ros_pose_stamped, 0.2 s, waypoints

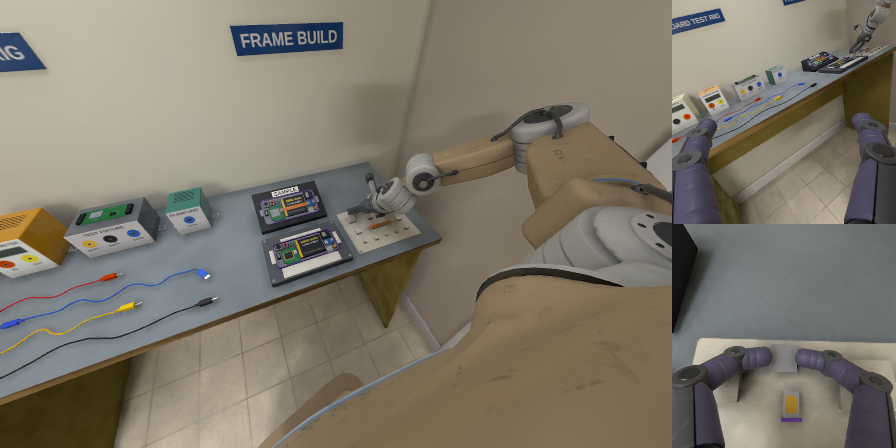R 482 -455 832, 66 -18 -73, -26 -97 0, 19, tips 0 -18 130, 0 17 130. L 171 483 980, 72 -70 -7, -69 -68 -25, 126, tips 0 75 146, 0 -74 147. Base. Head -37 45. Camera 86 -48 1331, 56 -42 -71, -60 -80 0
right_pose: {position: {x: 0.4818, y: -0.4545, z: 0.8323}, orientation: {x: 0.922, y: -0.123, z: 0.364, w: 0.048}}
right_gripper: {position: 0.0189}
right_thumb: {thumb_x: 0.0000, thumb_y: -0.0183, thumb_z: 0.1297}
right_index: {index_x: 0.0000, index_y: 0.0172, index_z: 0.1304}
left_pose: {position: {x: 0.1707, y: 0.4830, z: 0.9799}, orientation: {x: 0.637, y: -0.360, z: 0.659, w: 0.173}}
left_gripper: {position: 0.1261}
left_thumb: {thumb_x: 0.0000, thumb_y: 0.0746, thumb_z: 0.1460}
left_index: {index_x: 0.0000, index_y: -0.0741, index_z: 0.1465}
base: {forward: 0.0000, left: 0.0000, turn_left: 0.000}
head: {pan: -0.647, tilt: 0.794}

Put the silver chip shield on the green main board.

right_pose: {position: {x: 0.4818, y: -0.4546, z: 0.8322}, orientation: {x: 0.923, y: -0.118, z: 0.362, w: 0.045}}
right_gripper: {position: 0.0039}
right_thumb: {thumb_x: 0.0000, thumb_y: -0.0146, thumb_z: 0.1288}
right_index: {index_x: 0.0000, index_y: 0.0130, index_z: 0.1295}
left_pose: {position: {x: 0.1707, y: 0.4832, z: 0.9803}, orientation: {x: 0.637, y: -0.360, z: 0.660, w: 0.173}}
base: {forward: 0.0003, left: 0.0001, turn_left: 0.001}
head: {pan: -0.645, tilt: 0.794}
